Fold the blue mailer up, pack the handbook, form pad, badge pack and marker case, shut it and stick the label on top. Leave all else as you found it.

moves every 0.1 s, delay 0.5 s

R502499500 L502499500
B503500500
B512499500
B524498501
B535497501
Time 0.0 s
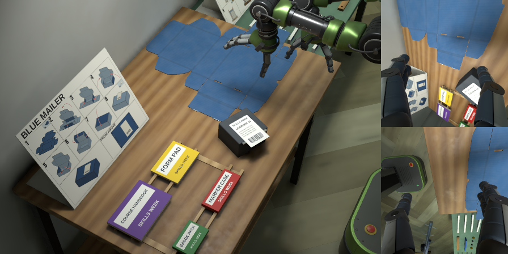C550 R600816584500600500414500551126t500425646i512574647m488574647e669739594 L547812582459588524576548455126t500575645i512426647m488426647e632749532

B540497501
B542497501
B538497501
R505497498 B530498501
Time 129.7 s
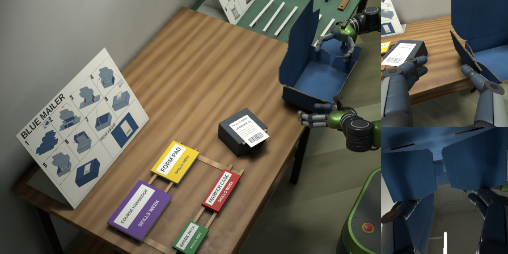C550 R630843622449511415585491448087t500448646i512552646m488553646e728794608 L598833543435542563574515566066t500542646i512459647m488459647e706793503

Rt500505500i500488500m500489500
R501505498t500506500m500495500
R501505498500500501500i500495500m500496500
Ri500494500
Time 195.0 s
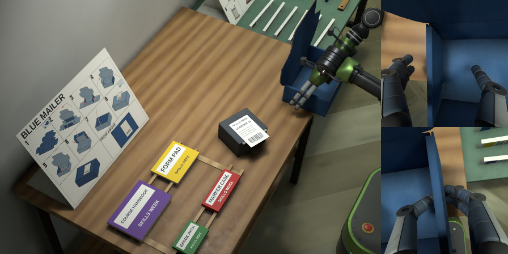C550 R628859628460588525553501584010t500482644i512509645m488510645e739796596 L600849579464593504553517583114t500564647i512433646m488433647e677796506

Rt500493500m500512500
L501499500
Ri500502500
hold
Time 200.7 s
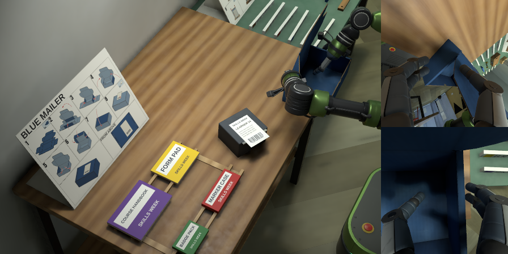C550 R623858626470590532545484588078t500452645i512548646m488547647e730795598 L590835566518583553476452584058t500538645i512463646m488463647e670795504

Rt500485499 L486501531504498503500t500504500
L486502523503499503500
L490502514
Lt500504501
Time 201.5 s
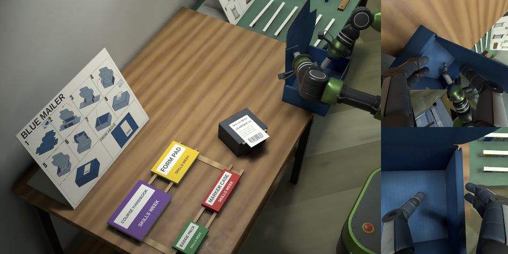C550 R623857626470590532546484588079t500452646i512548646m488547647e730795598 L594833586509579560477443579058t500538645i512463646m488463647e673795506

Rt500495500
Rt500496500 Lt500501500
Rt500497500 Lt500499500
R505515499t500498500 L498501501500501500500
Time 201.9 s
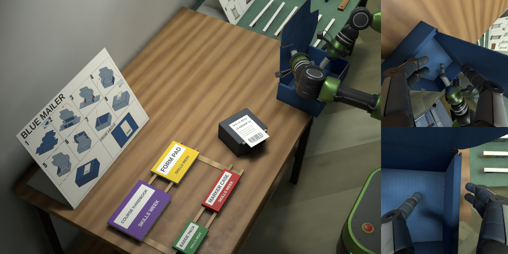C550 R622858626470590532546484587084t500446645i512548646m488547647e729795598 L592833588508579561477442578061t500540646i512463646m488463647e671795506

R505517499t500499501 L495501501500502500500
Rt500500501 L493500502500504500500
Rt500500501 L492500502500505500500
Rt500500501 L492500503500505500500
Rt500501502 L493500503500505499500
Rt500501502
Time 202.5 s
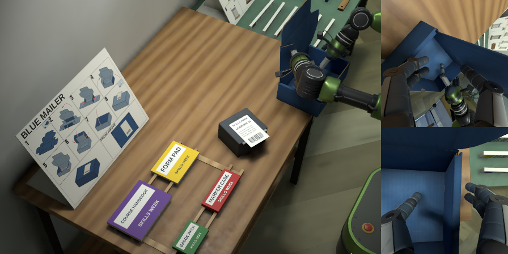C550 R622858626469590532547485587084t500447645i512548646m488547647e729795598 L592833588508579561478442578060t500539646i512463646m488463647e671795507

Rt500502502
L498500501
Rt500502501
hold
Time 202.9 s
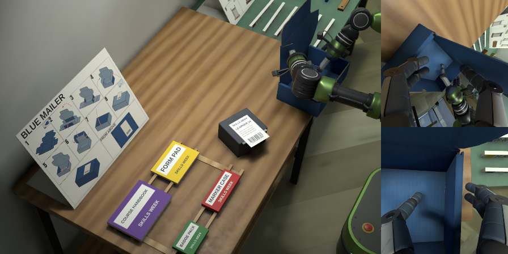C550 R622858625469590532547485587082t500448645i512548646m488547647e729795598 L590833588511579561482442579059t500539646i512463646m488463647e666794508

Rt500503501
hold
Rt500504501
hold
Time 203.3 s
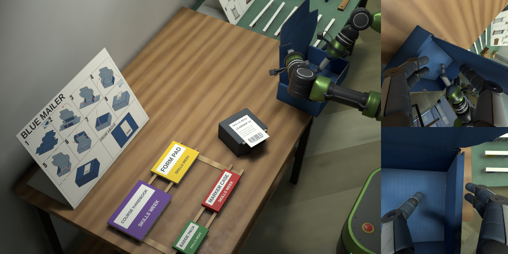C550 R622858625469590531546486587081t500449645i512548646m488547647e729795598 L590833589513579560483442579059t500538646i512463646m488463647e665794509

Rt500504502 Lt500502499
hold
Rt500504502 L498501502
Rt500505501 L496501503t500502500
Rt500505501 L495500504
L495500504
Rt500505501 Lt500501501
Rt500505501
Rt500506501
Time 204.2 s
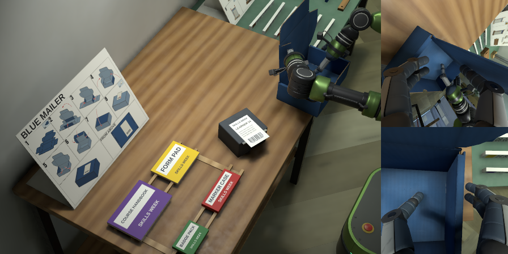C550 R622858625469590531546486587080t500450646i512548646m488547647e729795598 L589833589513579560483442579059t500539645i512463646m488463647e664794509

hold
hold
R506511502505502495500t500507501i500495500m500495500 L505500494499501500500
R505506500505504495500t500506500 L511499486498502499500
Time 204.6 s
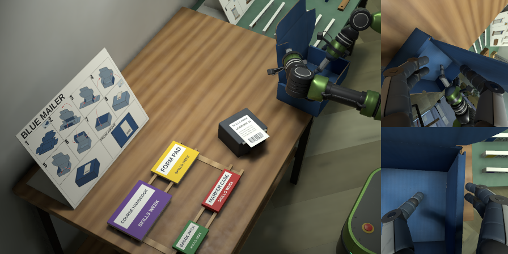C550 R622858625469590531546486587080t500450645i512548646m488547647e729795598 L588833590513579560483442579059t500539645i512463646m488463647e663793509

R504500499505506495500i500495500m500495500 L515499474497503498500t500502500
R504495498504507496500i500495500m500495500 L514500465496503497500
R504492498502506499500t500506501i500495500m500495500 L507501458495503496500
R505490498500504502500t500506501i500495500m500495500 L499503455495503495500
R507491497497502504500t500505500i500495500m500495500 L490503455495502495500
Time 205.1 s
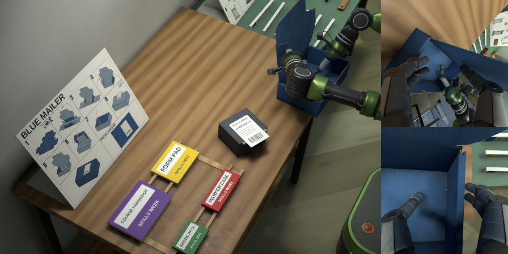C550 R622858625470590532548485587077t500450645i512545646m488544647e730795598 L589833588514579560484442580059t500539646i512463646m488463647e664794509

R509494497496500505500t500505500i500495500m500495500 L485501455496502496500t500499500
R509497498495500506500t500505500i500495500m500495500 L485496451
R510498498495499506500t500505500i500495500m500495500 L488490445497500499500
R510498498495499507500t500505500i500495500m500495500 L487486440495496499500t500499500
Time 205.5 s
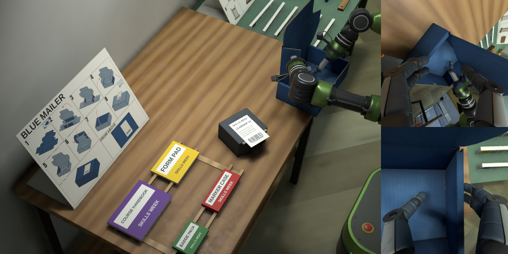C550 R623856625474590535553483583065t500457646i512539646m488539647e731795598 L591833577518581556484446583061t500540646i512463646m488463647e667794506

R510498498495499507500t500505500i500495500m500495500 L484485437493491499500
R510498498495499507500t500505500i500495500m500495500 L478487438489484498500
R510498498495499507500t500505500i500495500m500495500 L473489441486479498500
R510499498495499506500t500505500i500495500m500495500 L469491443484476498500
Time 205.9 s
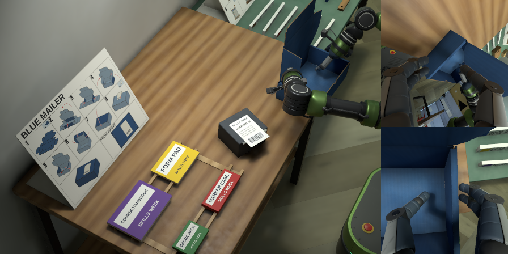C550 R625855624469590531554490584054t500463646i512534647m488534647e735796597 L587832562522582553484449585060t500540646i512463646m488463647e663794504

R510499498495499507500t500505500i500495500m500495500 L468491445483475498500
R509498498495499506500t500505500i500495500m500495500 L467491445483474498500
R510498498495499506500t500505500i500495500m500495500 L467491446483474499500
R509498499495499506500t500505500i500495500m500495500 L466490446483474499500
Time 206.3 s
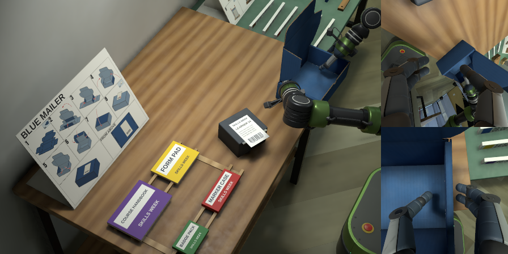C550 R628854623463589527553497585044t500468646i512529647m488529647e739796596 L581829545517585549474456586059t500539646i512463646m488463647e662794502

R508499499496499505500t500505500i500495500m500495500 L467491446483474499500
R505499499497500504500t500505500i500495500m500495500 L466491446483474499500
R503499500t500505500i500495500m500495500 L466491447483474499500
Rt500505500i500495500m500495500 L467491448483475498500
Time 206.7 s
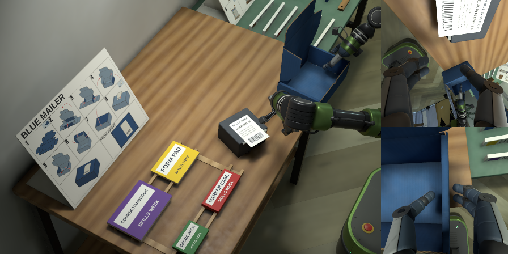C550 R630854622456587521552505585032t500474646i512523647m488523647e744796594 L570826528508593537451472582059t500539646i512463646m488463647e660793499

Rt500505500i500495500m500495500 L469492451484477498500
Rt500505500i500495500m500495500 L473493457486480499500
Rt500505500i500495500m500494500 L478494464488483500500
Rt500505500i500495500m500494500 L486495476492488500500
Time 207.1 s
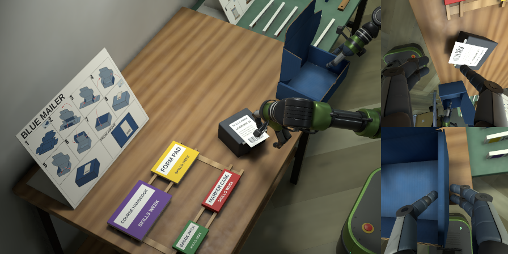C550 R632853621452586517551512585021t500480646i512518647m488518647e746796593 L559824511501598521429486569059t500539646i512463646m488463647e655792498

Rt500501499i500499499m500498499
Rt500511495i500492496m500492496
Rt500520489i500485493m500485492
Rt500525486i500481491m500480490
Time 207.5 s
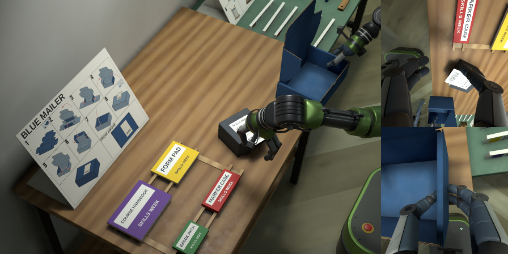C550 R632853621451586517551512585009t500486646i512512647m488512647e747796592 L549822496500600506414497552059t500539646i512463646m488463647e648789496

hold
hold
hold
L502499500
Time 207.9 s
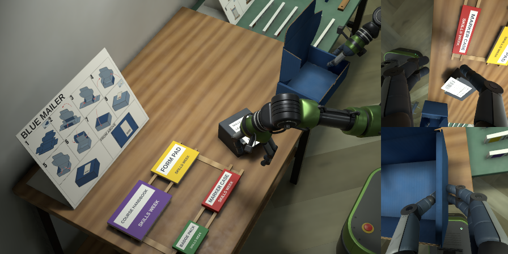C550 R632853621451586517551512585005t500488645i512510646m488510647e747796592 L546821491500600501410500545059t500539646i512463646m488463647e645787495

L503498500
hold
hold
L502499501
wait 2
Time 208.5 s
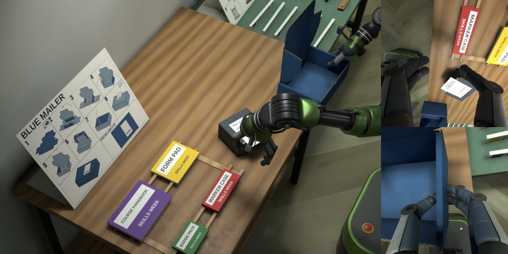C550 R632853621452586517552512585004t500489644i512510646m488510646e747796592 L546821491500600500410500544059t500539646i512463646m488463647e645787495

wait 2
R501499500500499500500 B500502499
R501499501 B500503497
B500504496
R500500501500499500500 B499504496
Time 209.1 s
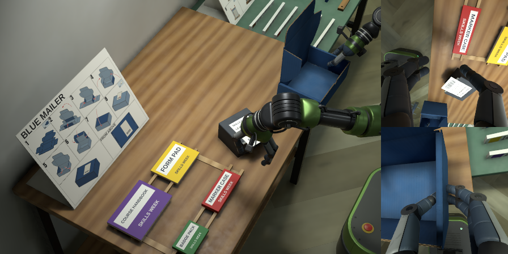C550 R632853621452586517551512585004t500489644i512510646m488510646e747796592 L547821491500600500410500544059t500539646i512463646m488463647e645788495

R500500502 B499505496
R500499502500498501500 B499506495
R500499503 B500507493
R500499503500498501500 B500508492
R500499503499498500500 B499508492
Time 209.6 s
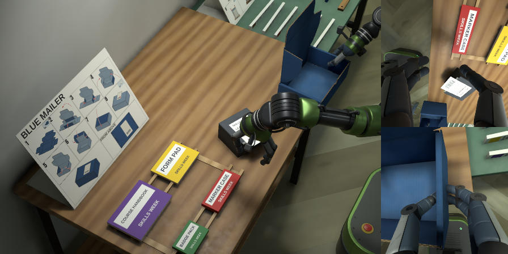C550 R632853621452586518551511585004t500489644i512510646m488510646e746796591 L546821492500600500411500545059t500539646i512463646m488463647e644788495

R500499503499498500500 B499509492
R500499503499497500500 B499510491
R500499503 B499511489
R499500504500497500500 B499512489
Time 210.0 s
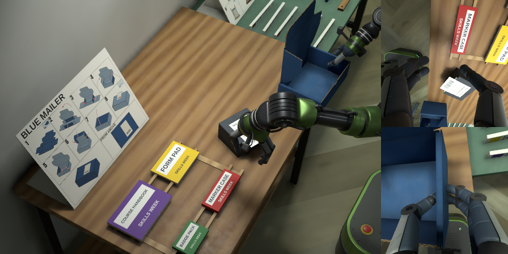C550 R632853621451586518551511585004t500489644i512510646m488510646e745796589 L544821492500600500412500547059t500539646i512463646m488463647e642788494

R499500504500497500500 B499512488
R499499505500497500500 B499513488
R499499505500497501500 B499513487
R499499505500496501500 B499514487
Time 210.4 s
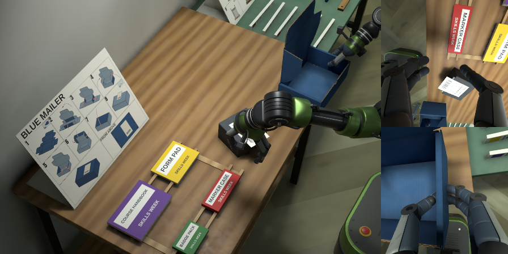C550 R632853621452586517552512585004t500489644i512510646m488510646e744796586 L541821493500600500413500549059t500539646i512463646m488463647e640788493

R499499505500496500500 B499515486
R499499505500496500500 B498516486
R499499505500496500500 B498516485
R499499505500496500500 B499516485
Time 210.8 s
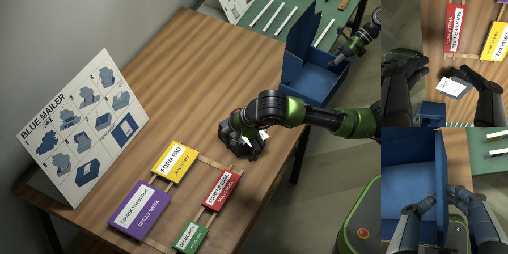C550 R632853621452586518552512585004t500489644i512509646m488510646e742796582 L538821495500600500414500552059t500539646i512463646m488463647e636788492

R499499506499496500500 B499516484
R498500507499496500500 B499517484
R498500506499496501500 B498517483
R499499506500496501500 B499518483
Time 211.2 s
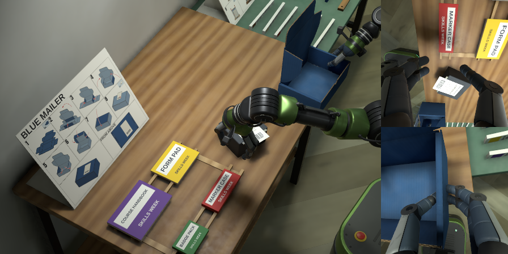C550 R632853621452586518552511585004t500489644i512510646m488510646e738796576 L533821498500600500417500555059t500539646i512463646m488463647e631788489

R499499506500495501500 B498518483
R499499506500495500500 B499518484
R498499506500495500500 B498518483
R498499506500495500500 B499518483
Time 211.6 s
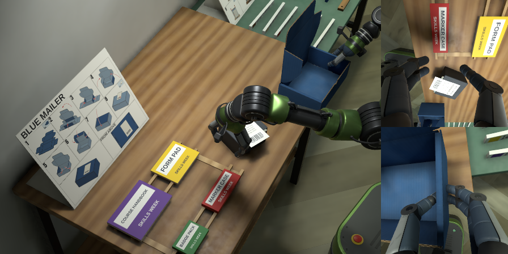C550 R632853621452586518552512585004t500489644i512509646m488510646e735796573 L529821500500600500419500559059t500539646i512463646m488463647e627788488

R498499507500496500500 B498518483
R499499506500496500500 B499518483
R499499506499496500500 B499519482
R499499506499495500500 B499518483
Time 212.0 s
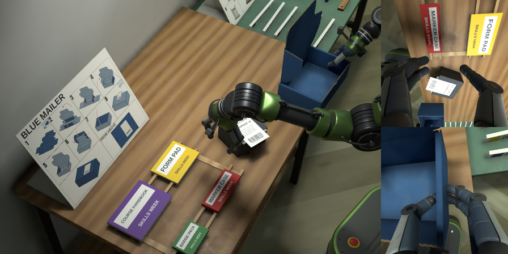C550 R632853621451586518552512585004t500489644i512509646m488510646e730796567 L523821504500600500422500563059t500539646i512463646m488463647e619788487

R498499506500495500500 B498518483
R498499506500495501500 B498518483
R499500506500495501500 B498518483
R499499506500496501500 B499517484
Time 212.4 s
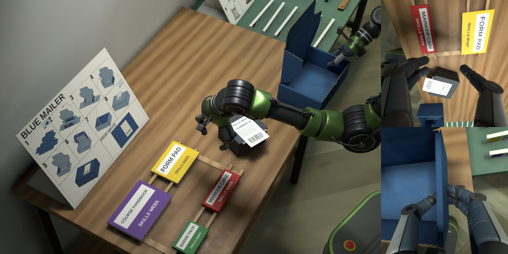C550 R632853621452586518552511585003t500489644i512509646m488510646e727795564 L519821507500600500425500566059t500539646i512463646m488463647e615788486

R499499506500496500500 B499517484
R499500506500496500500 B499517484
R499499506500496500500 B498516485
R499499506500496500500 B499516485
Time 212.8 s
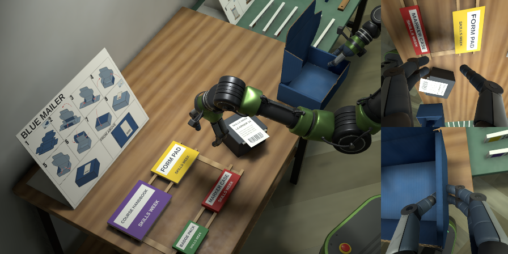C550 R632853621452586518552512585003t500489644i512509646m488510646e722795559 L513821512500600500429500570059t500539646i512463646m488463647e607788485

R499499505499496500500 B499515485
R499499505499496500500 B499515486
R499499505499496500500t500522488i500482491m500480490 B498514487
R499499504500496500500 B499514487
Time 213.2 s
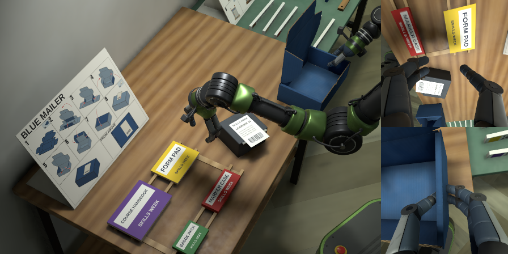C550 R632853621452586518552512585003t500489644i512509646m488510646e719794557 L509821515500600500432500573059t500539646i512463646m488463647e603788484

R499499504 B499513487
R499499504500497501500 B499513488
R499499504500497501500 B499512489
R500499504500497501500 B499511490
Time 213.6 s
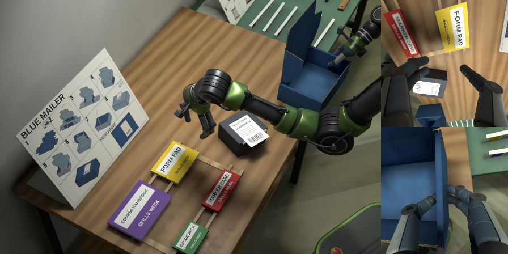C550 R632853621452586518552512585004t500489644i512509646m488510646e714793554 L505821519500600500435500576059t500539646i512463646m488463647e597788484

R500499504500497500500 B499510491
B499509491
R500499503499498500500 B499508491
R500499503499498500500 B499508492
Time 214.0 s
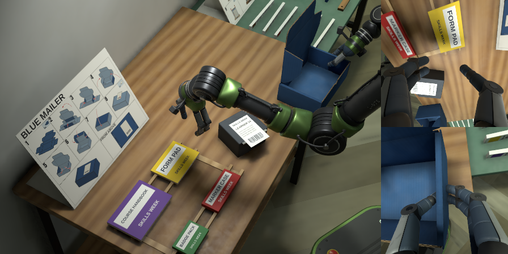C550 R632853621452586518552512585003t500489644i512509646m488510646e711793552 L502821522500600500438500579059t500539646i512463646m488463647e593788484

R500499503500498501500 B499507494
R500499502500498500500 B500506495
L501499499 B500505495
R501499501500499500500 B500505495
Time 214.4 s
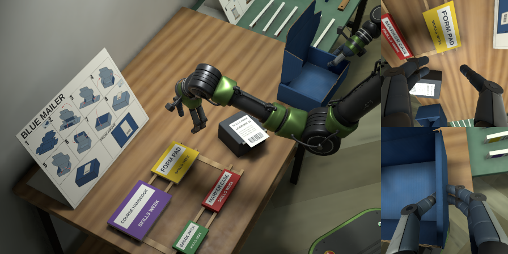C550 R632853621452586518552511585003t500489644i512509646m488509646e709792552 L500821524500600500440500580059t500539646i512463646m488463647e590788484

R501500501 B499504496
R501499501500499501500
B500502499
hold
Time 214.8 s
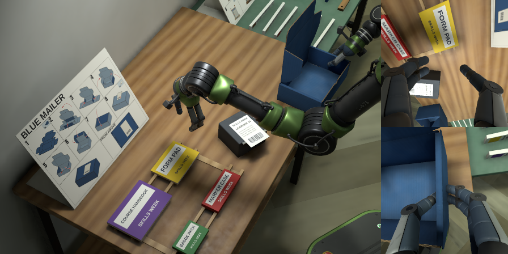C550 R632853621452586518551512585003t500489644i512509646m488509646e707792551 L499821526500600500442500581059t500539646i512463646m488463647e588788484

hold
hold
hold
hold
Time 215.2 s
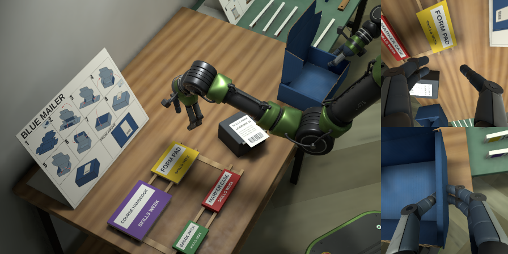C550 R632853621452586518551511585003t500489644i512509646m488509646e707792550 L498821527500600500442500582059t500539646i512463646m488463647e587788484

L501500499
R501498500e500504501 L501503499e499504501
Re500510500 L501509500e499509501
Re501516499 L501514500e499515501
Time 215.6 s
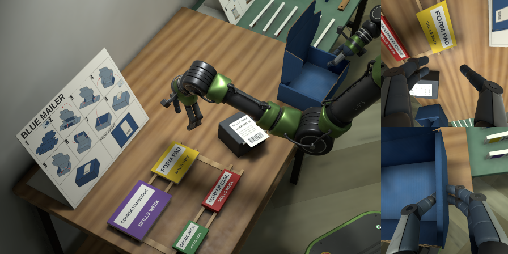C550 R632853622451586517551512585003t500489644i512509646m488509646e706791551 L498821527500600500443500582059t500539646i512463646m488463647e586788484

R501499499e501519499 L501517500e499518501
Re501519499 L501516500e499518501
R501500499 L501513499e499515501
L501508499
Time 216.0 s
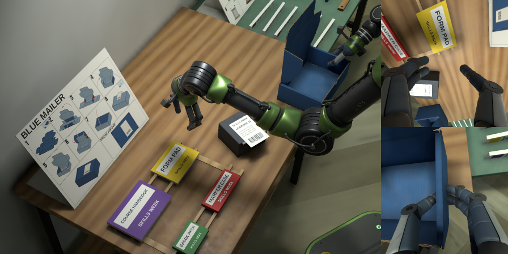C550 R632853622451586518551512585003t500489644i512509646m488509646e706792551 L498822527500600500443500582059t500539646i512463646m488463647e586789484

hold
hold
hold
R499496498500501500500 L497501491500498500500t500503500i500496500m500496500
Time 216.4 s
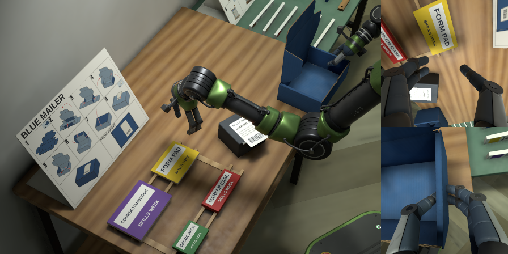C550 R632853622451586518551512585003t500489644i512509646m488509646e707797550 L498827527500600500443500582059t500539646i512463646m488463647e586793484

R496493496500503500500 L491502481500496500500t500511500i500488500m500488500
R487492490500507500500 L484504469500494500500t500520500i500480500m500480500
R478493483500512500500 L479505460500492500500t500525500i500478500m500477500
R468495476500518501500 L475506454500491500500t500524500i500477500m500477500
R461496472500522501500 L473506450500490500500m500485500
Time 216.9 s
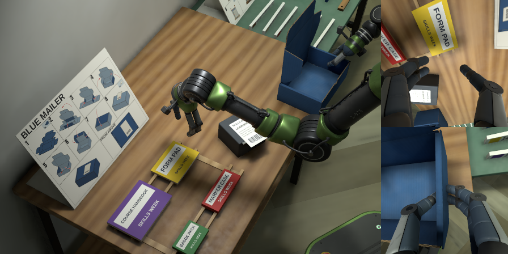C550 R632853622451586517551512585003t500489644i512509646m488509646e707799550 L497829527500600500442500582060t500539646i512462646m488463647e586795484

R458498468500524501500 L473507449500490501500t500510500i500490500m500489500
R456499468500525501500 L473507449500489501500t500504500i500494500m500494500
R455499467500525501500 L473507449499489501500
R455499467500525501500 L472506449499489500500
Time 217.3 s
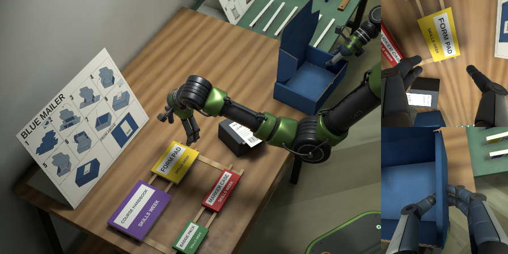C550 R628852619454586521558511581003t500489644i512509646m488510646e707800545 L492830518500600500437500578103t500561646i512442647m488441647e584794481

R455499467500525502500 L473507449499489500500
R455498468501524502500 L472506448500490500500
R459498470501522502500 L473507449500490501500
R464498473501520502500 L473506450500490501500
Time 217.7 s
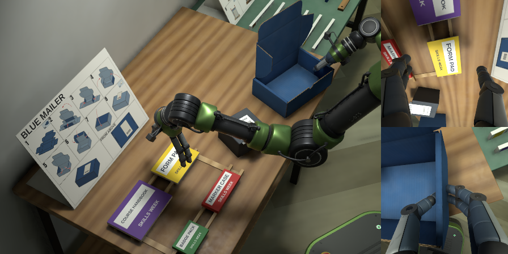C550 R616851611460586531574511566003t500489644i512509646m488509646e707802539 L484832505500600501430500572126t500575646i512427647m488427647e581793478

R471500479500516502500 L476506454499490501500
R478501484500512502500 L479504459499491501500
R487504490 L483503467499493501500
R494505494 L488502474500495500500
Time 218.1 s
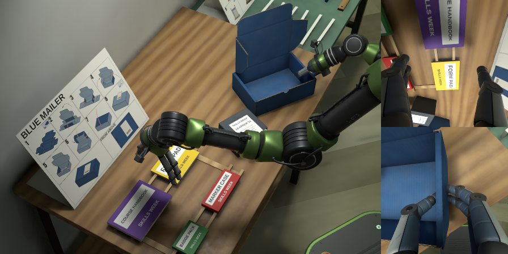C550 R602851602470586541589510544003t500489644i512509646m488509646e704802536 L475835489501600500422500563126t500575646i512426647m488426647e574790473

R498504497 L493501484
L497500491
R501501499
hold
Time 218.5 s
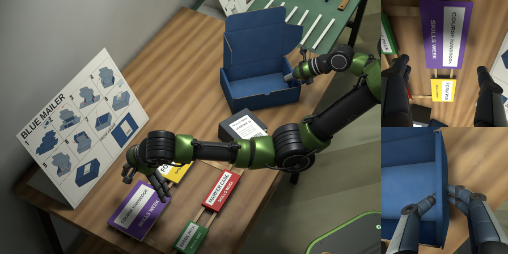C550 R591852595478586547596511525003t500489644i512509646m488509646e698801535 L466837474500600500416500554126t500575646i512426647m488426647e567785468

hold
hold
hold
hold
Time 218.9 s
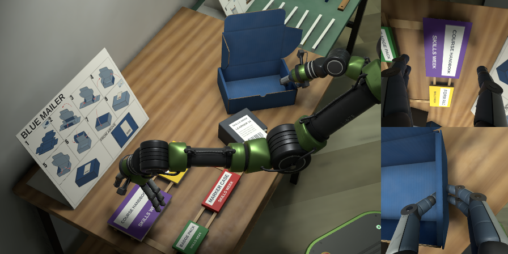C550 R590853594478586547597511524003t500489644i512509646m488509646e697800535 L463838469501600500414500551126t500575646i512426647m488426647e565783466

hold
R502498500
hold
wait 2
R501499500t500517492i500486494m500484492 L502510500
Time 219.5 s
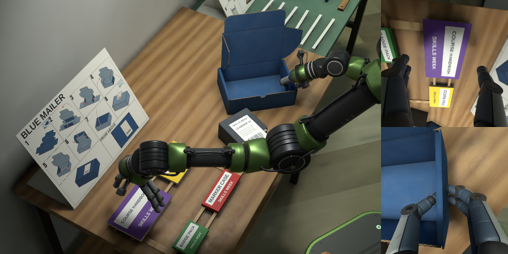C550 R590853594478586547596512524003t500489644i512509646m488509646e697800535 L463838468500600500414500551126t500575646i512426647m488426647e565783466

Rt500506498i500495498m500494498 L502521501500499501500
Rt500499500i500501500m500501500 L502531501
Rt500498500i500502500m500502500 L502534501
Rt500497500i500503500m500503500 L502534500
R501498500t500497500i500504500m500504500 L502532500
R502491500t500487500i500513500m500514500 L502528500
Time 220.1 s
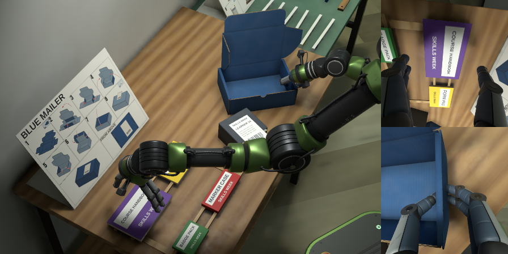C550 R590853594478586547596512524004t500489644i512509646m488509646e698800535 L463838468500600500414500551126t500575646i512426647m488426647e565783466

R502482500500501500500t500480500i500521500m500521500 L502521500
R502472500t500479500i500522500m500522500 L502513500
R501466499
R501464499i500508500
